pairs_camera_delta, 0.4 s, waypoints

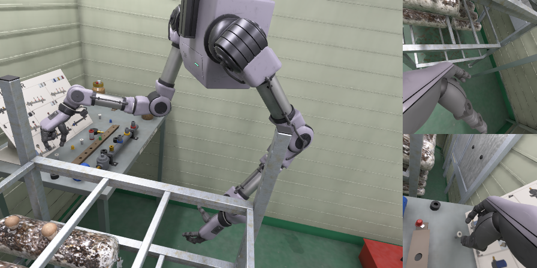R -583 44 1009, -15 89 43, -70 21 -68, 17, tips 14 24 125, 22 69 125, 5 44 75, -11 40 66, -27 38 60. L -33 348 1005, -62 -2 79, 42 -85 32, 96, tips 15 12 123, 26 -105 124, 5 -106 125, -16 -106 122, -40 -102 103. Base. Camera 1546, 13 -87 -48

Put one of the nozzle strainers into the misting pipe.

R: position x=-8 y=+43 z=+23 rotation rx=-0.1 ry=-0.1 rz=+0.3 grip=+1 thumb thumb_x=+0 thumb_y=+0 thumb_z=+0 index index_x=+0 index_y=+0 index_z=+0 middle middle_x=+0 middle_y=+0 middle_z=+0 ring ring_x=+0 ring_y=+0 ring_z=+0 little little_x=+0 little_y=+0 little_z=+0 | L: position x=+0 y=+0 z=+0 index index_x=+0 index_y=+0 index_z=+0 middle middle_x=+0 middle_y=+0 middle_z=+0 | base forward=+0 left=+0 turn_left=+0.0
